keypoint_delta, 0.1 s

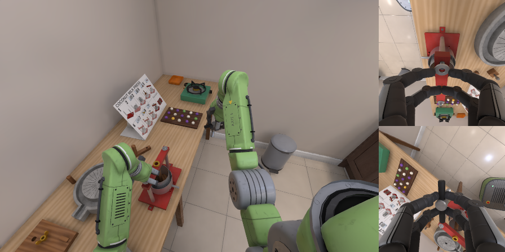R 112 500 534, -10 95 29, 32 31 -90, 7, tips 18 -11 146, 18 12 146, -18 12 146, -18 -11 146. L -172 622 347, 9 94 32, -95 -1 30, 21, tips 18 18 131, 18 -19 131, -18 -6 130, -18 7 130. Base. Camera 842, 0 69 72, 100 0 0

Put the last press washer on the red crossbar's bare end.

R500499500502503493497498506t500524486i501461473m500463475r501536477 L499502500515499496486499505t500496498i500505498m500503498r500498499 B500500500
